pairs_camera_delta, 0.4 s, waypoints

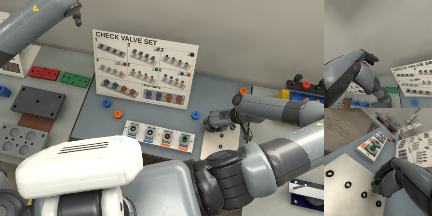R 220 88 1065, 0 42 91, -98 -20 9, 15, tips 17 32 124, 25 65 125, 6 62 125, -13 40 65. L -242 -290 714, 0 42 91, 21 89 -41, 96, tips 17 13 122, 29 -106 123, 6 -107 125, -18 -107 121. Camera 1032, 0 -42 -91

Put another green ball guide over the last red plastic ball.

R: position x=-9 y=-7 z=-18 grip=-15 thumb thumb_x=+0 thumb_y=+9 thumb_z=-2 index index_x=+0 index_y=-6 index_z=-2 middle middle_x=+0 middle_y=-5 middle_z=-2 ring ring_x=+0 ring_y=+0 ring_z=-4 | L: position x=+0 y=+0 z=+0
